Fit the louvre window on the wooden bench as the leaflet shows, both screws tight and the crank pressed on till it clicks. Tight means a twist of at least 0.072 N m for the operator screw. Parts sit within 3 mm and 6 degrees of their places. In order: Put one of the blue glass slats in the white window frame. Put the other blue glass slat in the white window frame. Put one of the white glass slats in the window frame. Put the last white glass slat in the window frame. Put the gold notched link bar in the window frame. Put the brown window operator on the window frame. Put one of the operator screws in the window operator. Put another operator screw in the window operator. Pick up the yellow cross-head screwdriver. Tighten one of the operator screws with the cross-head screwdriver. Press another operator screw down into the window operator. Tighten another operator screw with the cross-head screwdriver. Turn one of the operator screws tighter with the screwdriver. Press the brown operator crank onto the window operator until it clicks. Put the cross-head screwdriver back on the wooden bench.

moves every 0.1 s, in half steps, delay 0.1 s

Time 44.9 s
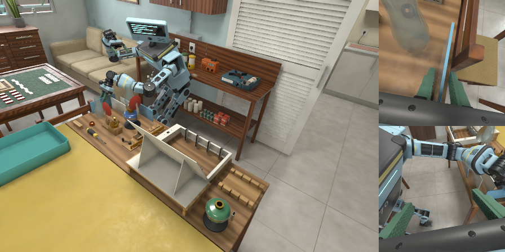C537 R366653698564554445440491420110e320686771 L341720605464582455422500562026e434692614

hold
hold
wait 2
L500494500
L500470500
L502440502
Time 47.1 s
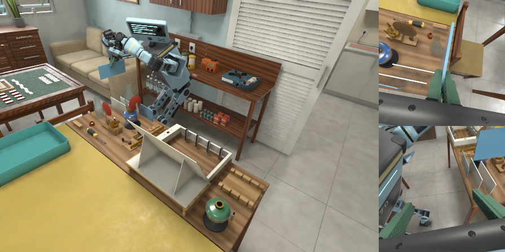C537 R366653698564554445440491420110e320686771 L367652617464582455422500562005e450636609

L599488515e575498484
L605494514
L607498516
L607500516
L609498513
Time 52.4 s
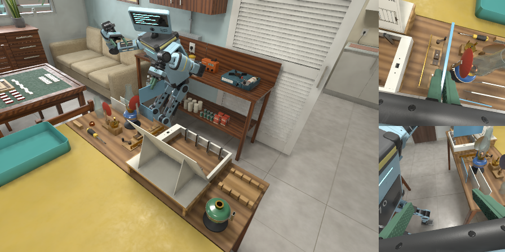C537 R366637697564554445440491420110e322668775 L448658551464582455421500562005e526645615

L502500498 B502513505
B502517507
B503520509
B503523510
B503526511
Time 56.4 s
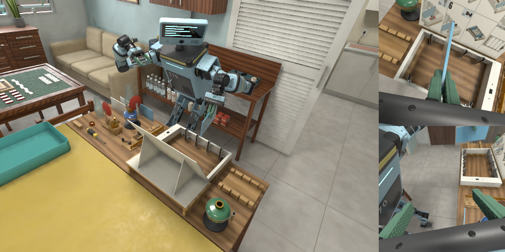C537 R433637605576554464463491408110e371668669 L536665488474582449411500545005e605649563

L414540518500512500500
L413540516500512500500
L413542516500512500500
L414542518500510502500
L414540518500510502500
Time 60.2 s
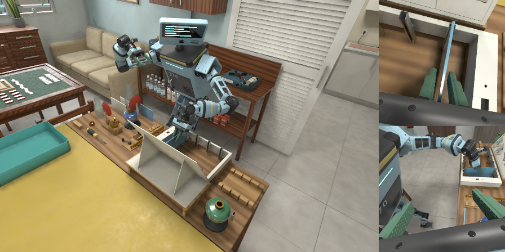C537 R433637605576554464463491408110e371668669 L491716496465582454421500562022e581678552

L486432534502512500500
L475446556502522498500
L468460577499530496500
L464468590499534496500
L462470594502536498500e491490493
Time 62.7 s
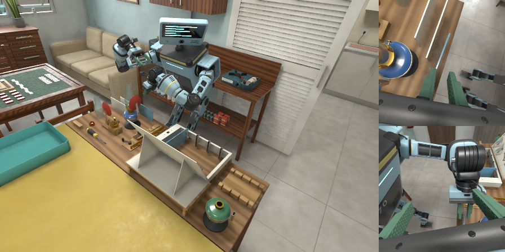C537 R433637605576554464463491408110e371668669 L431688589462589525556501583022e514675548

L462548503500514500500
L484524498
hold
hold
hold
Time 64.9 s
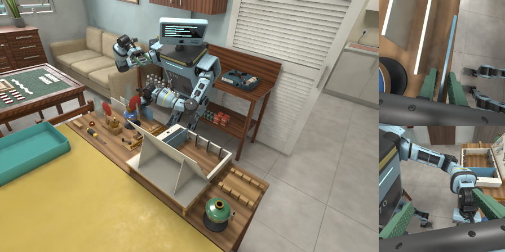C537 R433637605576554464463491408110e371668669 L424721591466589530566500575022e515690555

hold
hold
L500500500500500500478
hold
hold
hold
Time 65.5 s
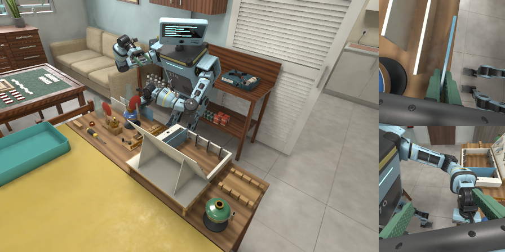C537 R433637605576554464463491408110e371668669 L424720592466589530566500575005e515690555

L502484500
L502456502
L502428502500498500500
L508412503
L516406500500496500500
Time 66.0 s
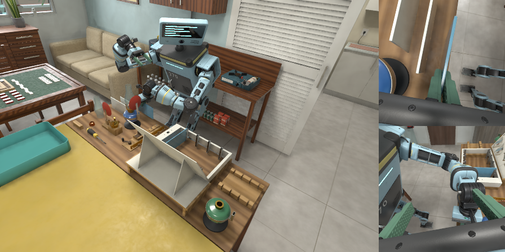C537 R433637605576554464463491408110e371668669 L424712592466589530565500576005e513686553

L524404497500494500500
L535416489500492500500
L545436474500486500500
L558460454502480500500
L570480438500476500500
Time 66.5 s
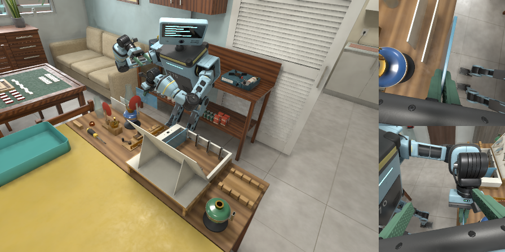C537 R433637605576554464463491408110e371668669 L432690589464589527559500580005e516676548

L577494429500474500500
L579498427500472500500
L579500425500472500500
L579500427500472500500
L579498427500472498500
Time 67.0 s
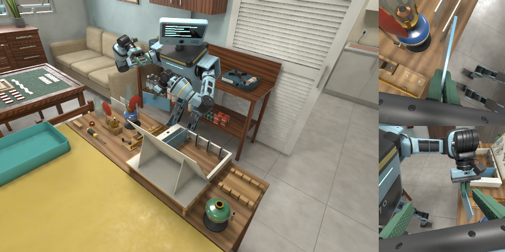C537 R433637605576554464463491408110e371668669 L452687570457589517537500593005e541675542

L581498424500472498500
L581500426500472500500
L581500426500472500500
L581500426500472498500
L581498424500472500500
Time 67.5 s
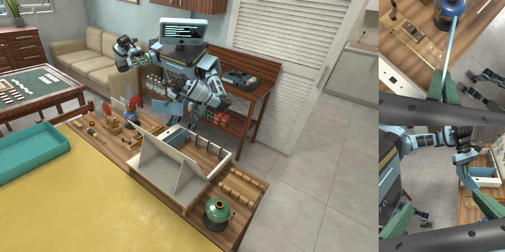C537 R433637605576554464463491408110e371668669 L474687550454589506512500599005e569672544

L581498424500472500500
L580498422500470498500
L578500423500470498500
L576500421500472500500
L572498418500472500500
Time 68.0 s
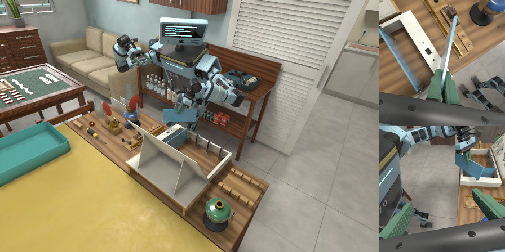C537 R433637605576554464463491408110e371668669 L496687529455589493484499599005e591664553

L569498414500472500500
L567498412500472498500
L563498411498474498500
L558500409498474500500
L560500407500472500500
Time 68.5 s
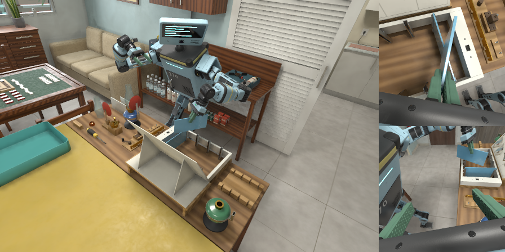C537 R433637605576554464463491408110e371668669 L514687505458589482460499591005e598658557

L560500405500472500500
L558498405500472500500e480506485
L556498408498474498500
L556498408498474498500
L556500408500474500500
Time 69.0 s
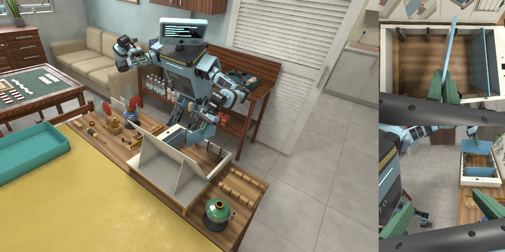C537 R433637605576554464463491408110e371668669 L530687479464589472438499578005e594660554

L556498406500472500500
L546506421498476498500
L531520447498484498500
L516522470500492498500
L505510489500496500500
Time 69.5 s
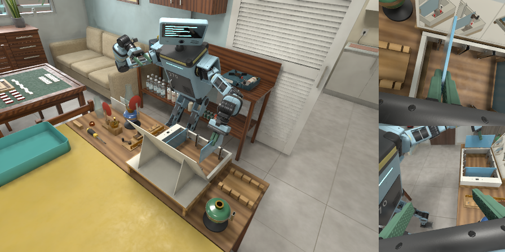C537 R433637605576554464463491408110e371668669 L544690458471589465422499563005e583662548

L498500498
hold
hold
L502510500
L502520498498502498500
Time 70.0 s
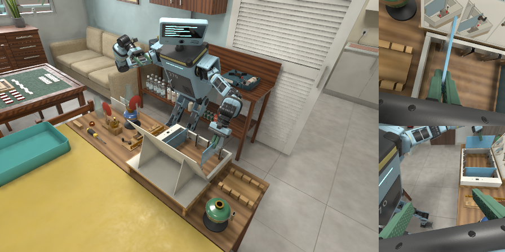C537 R433637605576554464463491408110e371668669 L545691456472589464421499561005e581662547

L502526498
L500528500498500500500
L500532500
L500538498
L498550500
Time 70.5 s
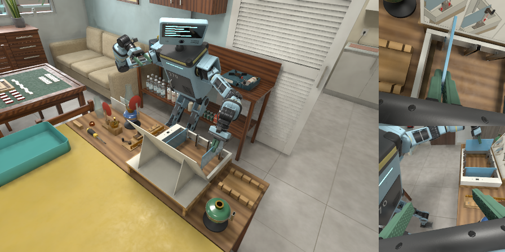C537 R433637605576554464463491408110e371668669 L545700456472589464421500562005e582665548

L498562500
L500564500
L500558500
L500542500
L500526500
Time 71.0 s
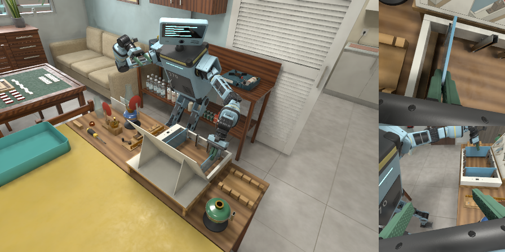C537 R433637605576554464463491408110e371668669 L545715456472589464421500562005e583670549

L500512500
hold
hold
hold
R500500498500500500460 L498508500500500500517
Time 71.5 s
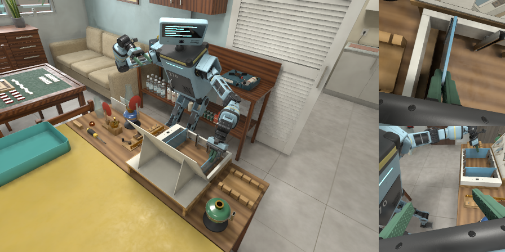C537 R433637606576554464463491408110e371668669 L545717456472589463421501562005e582671549

R500500498500500500460
R500500500500500500460 L500504498
R500500502500500500460
R500500502500500500460
R500500500500500500462
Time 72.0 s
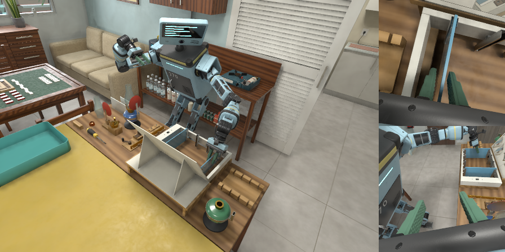C537 R433637606576554464463491408050e371668669 L545718455472589463421501562022e582671549

hold
hold
hold
hold
R485516496502502502500 L500484500
R460548489507508507500 L500454500
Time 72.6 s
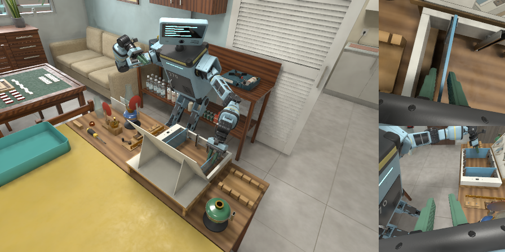C537 R433637605576554464463491408026e371668669 L545718455472589463421501562022e582671549

R441570484510512511500 L500430500
R435576485510512511500 L500422500
R435578483512512511500 L500418500
R435576483512512511500 L498416500
R435576485510512513500 L500434500
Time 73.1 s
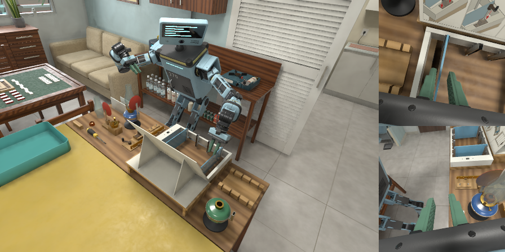C537 R415658601566565462453496412026e369674678 L545696455472589463421501562022e582664548

R435578485510512513500 L500468500
R437576482510512511500
R435576483512512511500
R437574484512512513500
R435576485510512513500
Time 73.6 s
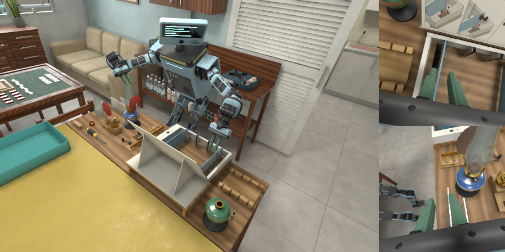C537 R399677597556574462445499417026e369677683 L545692455472589463421501562022e582662547

R435576485510512513500
R435576485510512513500
R450560487507510509500
R477528493
R496504499
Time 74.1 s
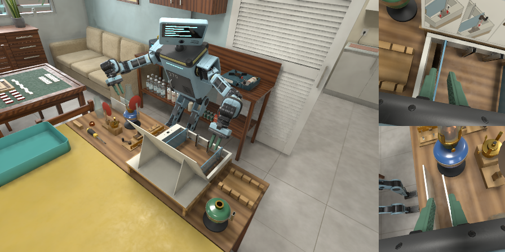C537 R384695593545582464437500422026e370680684 L545692455472589463421501562022e582662547

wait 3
R500500500
hold
L500502500
hold
hold
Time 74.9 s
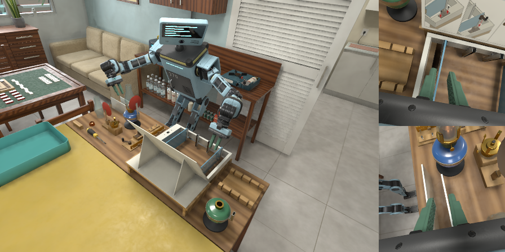C537 R384695593545582463437500422026e370680684 L545692455472589463421501562022e582662547

hold
R494530501
R488562500
R488574500502498500500
R492566499
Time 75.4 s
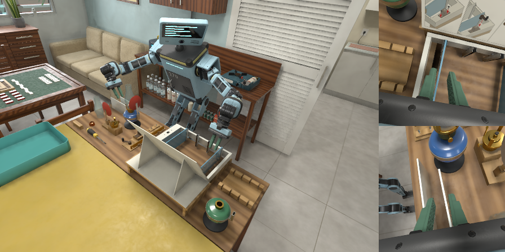C537 R382704593545582464437500422026e371682685 L545692455472589463421501562022e582662547

R496556501
R498550500
R500546500
R500540500
R500526500
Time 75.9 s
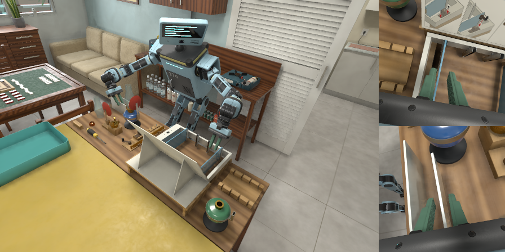C537 R381718593545582465438501422026e373688686 L545692455472589463421501562022e582662547

hold
hold
hold
R500500500500500500474
hold
hold
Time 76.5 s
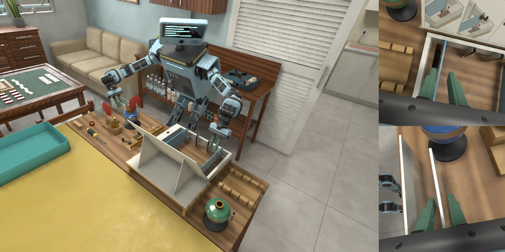C537 R381720593545582465437500422017e374689687 L545692455472589463421501562022e582662547

hold
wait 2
R500486500
R500460502
R503434506
R506420513 L500498500
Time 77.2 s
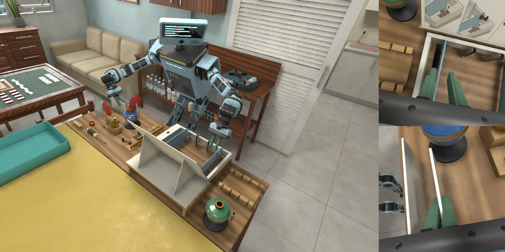C537 R381717593545582465438501422005e373687687 L545692455472589463421501562022e582662547

R509414525
R515410534 L500500500
R520418544
R525428553
R531448564
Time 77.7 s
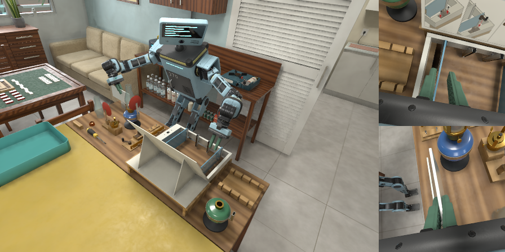C537 R385694601545582464437500422005e369680691 L545692455472589463421501562022e582662547

R537470576
R542490585
R542504589
R542522587
R542540583
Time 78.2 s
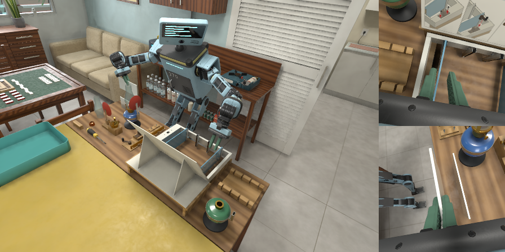C537 R395687621544582464437500422005e368676711 L545692455472589463421501562022e582662547

R533538564
R514518530
hold
hold
hold
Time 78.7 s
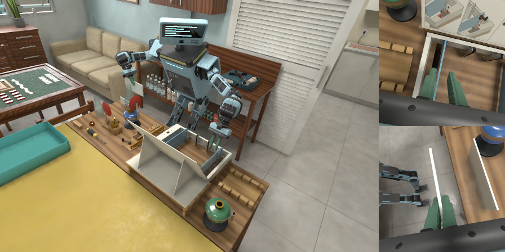C537 R402694634545582464438500422005e371672727 L545692455472589463421501562022e582662547

hold
hold
B500501500
B500503500
B500506500
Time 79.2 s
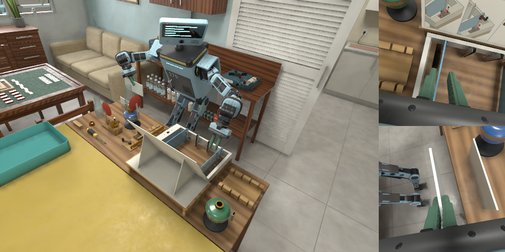C537 R401694634545582464438500422005e371672727 L545692455472589463421501562022e582662547

B500509500
R502498500 B500512500
B500514500
B500516500
B500518500
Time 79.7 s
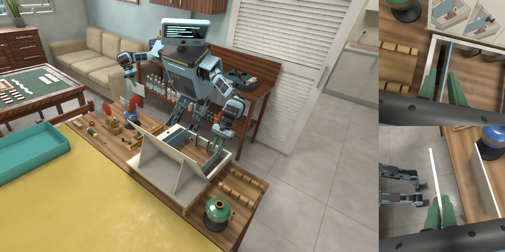C537 R406694631545582464438500422005e375672724 L549692452472589463421501562022e586662544

B500521500
B500523500
B500525500
B500527500
B500528499
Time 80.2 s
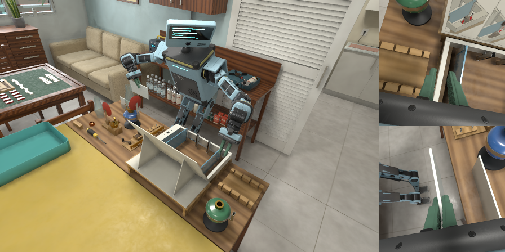C537 R415694624545582464438500422005e384672716 L558692445472589463421501562022e595662537

B500530499
B500532500
B500533500
B500535500
B500536500
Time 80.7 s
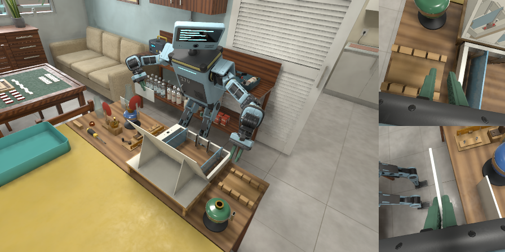C537 R428694613545582464437500422005e397672706 L571692434472589463421501562022e608662526

B500537500
B500537500
B500538500
B500539500
B500540500
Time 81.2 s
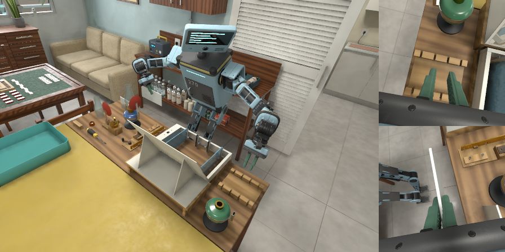C537 R444694601545582464437500422005e413672694 L587692422472589463421501562022e624662513

B500540499
B500540499
B500540500
B500540500
B500539500
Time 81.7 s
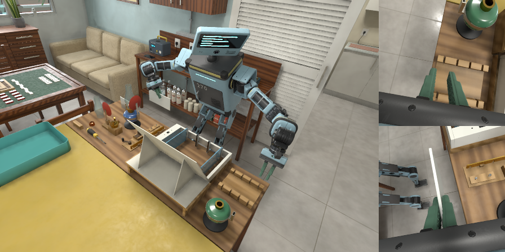C537 R461694587545582464437500422005e431672680 L604692408472589463422501562022e641662500

B500538500
B500538500
B500537500
B500536500
B500535500
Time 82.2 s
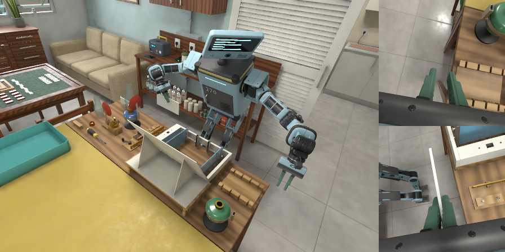C537 R478694574545582464437500422005e447672667 L620692395472589463422501562022e657662487

B500534499
B500532499
B500530500
B500529500
B500527500
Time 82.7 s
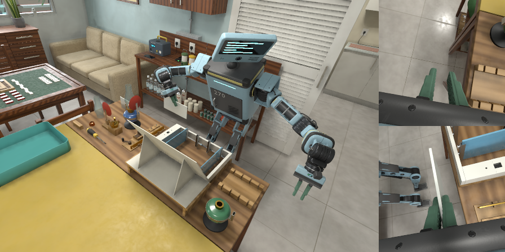C537 R492694563545582464437500422005e461672656 L634692384472589464422501562022e671662475

B500525500
B500522500
B500520500
B500518500
B500517500
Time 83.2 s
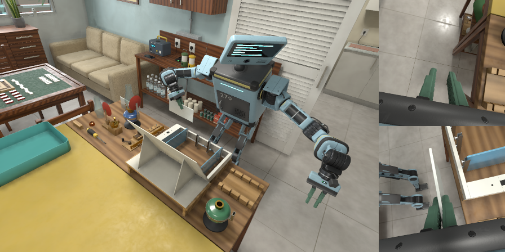C537 R502694555545582464437500422005e471672648 L645692375472589464422501562022e681662467

B500514500
B500511500
B500508500
B500506500
B500504500
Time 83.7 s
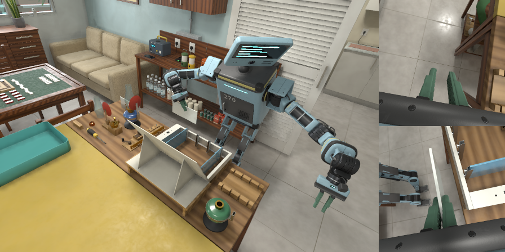C537 R507694550545582464437500422005e477672644 L650692371472589464422501562022e687662463

hold
hold
hold
R506468485500516500500
R514438468500530500500
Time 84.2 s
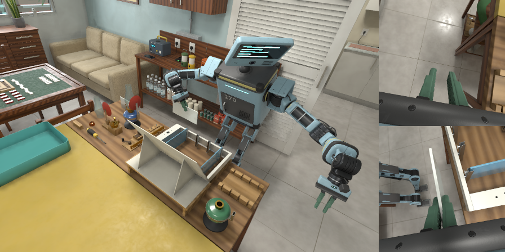C537 R508694550545582464437500422005e478672643 L651692371472589463422501562022e688662462

R517424459500536502500
R517426459500536500500
R515426462498536500500
R513426464498536500500
R513428464500536500500
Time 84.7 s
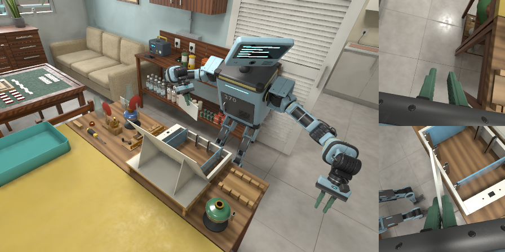C537 R512676540531582452416500446005e474670629 L651692371472589463422501562022e688662462

R515432462500536500500
R512442458500536500500
R508452455500536500500
R505468451498536500500
R501484449498536500500
